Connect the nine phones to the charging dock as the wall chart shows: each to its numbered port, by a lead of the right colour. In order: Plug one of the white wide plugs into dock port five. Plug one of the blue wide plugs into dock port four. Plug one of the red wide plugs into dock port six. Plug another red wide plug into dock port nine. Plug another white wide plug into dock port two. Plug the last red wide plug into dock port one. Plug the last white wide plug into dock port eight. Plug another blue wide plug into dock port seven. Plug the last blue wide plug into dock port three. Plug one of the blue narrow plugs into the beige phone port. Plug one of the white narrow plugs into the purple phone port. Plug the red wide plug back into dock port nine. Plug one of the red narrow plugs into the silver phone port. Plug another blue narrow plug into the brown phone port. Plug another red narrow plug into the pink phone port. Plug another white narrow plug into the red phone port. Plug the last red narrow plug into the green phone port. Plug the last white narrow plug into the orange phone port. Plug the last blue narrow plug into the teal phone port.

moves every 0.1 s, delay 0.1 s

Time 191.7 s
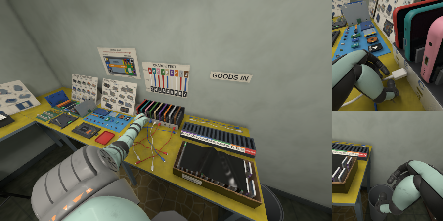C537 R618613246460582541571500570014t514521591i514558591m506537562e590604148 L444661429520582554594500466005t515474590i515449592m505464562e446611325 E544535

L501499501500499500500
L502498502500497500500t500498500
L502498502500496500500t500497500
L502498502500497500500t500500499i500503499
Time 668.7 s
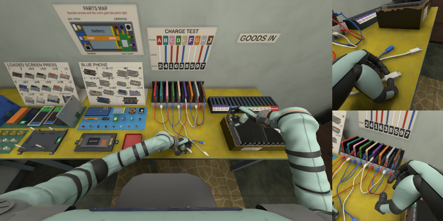C552 R575608323443582501503500600014t514521591i514558592m505537562e612611237 L537663306544582462435500424003t515472590i516451591m506463560e437619272 E500549

L498486501t502485492i503515491m500500497
L496482502t501489495i501511494
L494481503t501493497i501508496m500500497
L494483504
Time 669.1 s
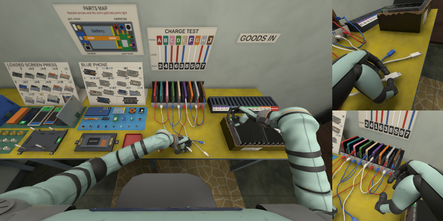C552 R575608323443582501503500600014t514521591i514558592m505537562e612611237 L535657307543582462435500424002t515472590i515451592m506463556e435618273 E500549

L496489503m500500498
L498495500m500500498
hold
hold
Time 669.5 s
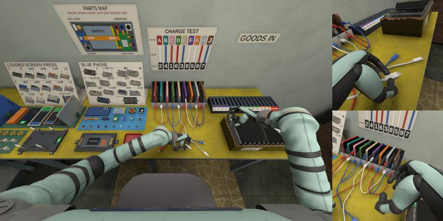C552 R575608323443582501503500600014t514521591i514558592m505537562e613611237 L534653308543582462435500424003t515472590i515451592m506463553e434618274 E500549

L490496500497496501500
L480493501495491503500
L476493502493487505500
L477493502491485505500t501492496i502509495m500499500
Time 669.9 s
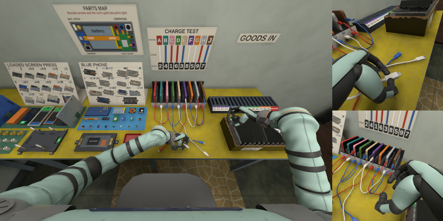C552 R575608323442582501503500600014t514521591i514558592m505537562e612611237 L530652309544581462440495420003t515472590i515451592m506463553e431618273 E500549

L477493502490485504500i502508495
L477492501490485504500t501491495i502509494
L476493501490485504500t500492496i501509495
L476493502490485503500t501491496
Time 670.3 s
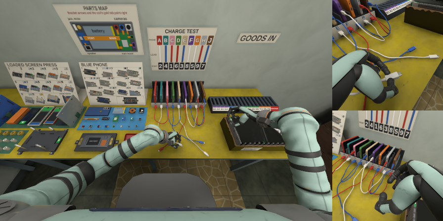C552 R575608323442582501503500600014t514521591i514558592m505537562e613611237 L519649310548578461463477410003t515472590i516451591m506462553e425619268 E500549

L477492502490485502500t501489495i502511494
L477492502490485501500t501490496i502509495
L477493502490485500500t501491496
L477493504490485500500t501493496i501508495
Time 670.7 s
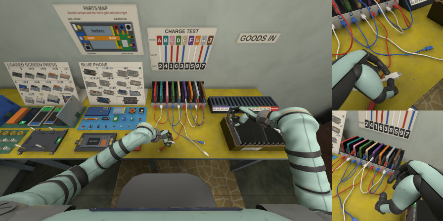C552 R575608323443582501503500600014t514521591i514558592m505537562e613611237 L511646311555574461483464408003t515472590i516451592m506462553e421619265 E500549

L478492506490486500500
L479491508490486499500
L481491511490485498500
L482491513490485498500
